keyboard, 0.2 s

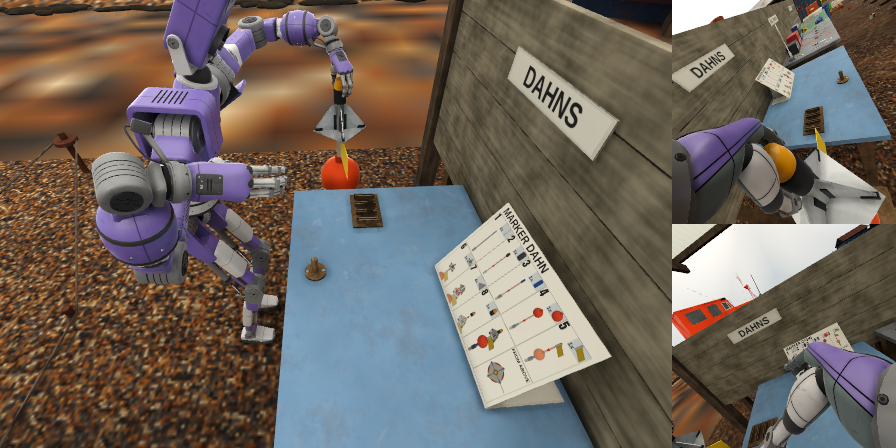R -164 368 520, 24 47 85, 96 0 -27, 96, tips 15 -12 123, 21 106 124, 4 106 125, -13 107 122. L 8 545 1288, -1 100 1, -55 -1 83, 56, tips 14 -11 124, 24 -82 126, 6 -83 125, -10 -40 66. Base. Camera 1658, -1 71 71, 100 2 0

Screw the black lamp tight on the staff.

L> a1 q22
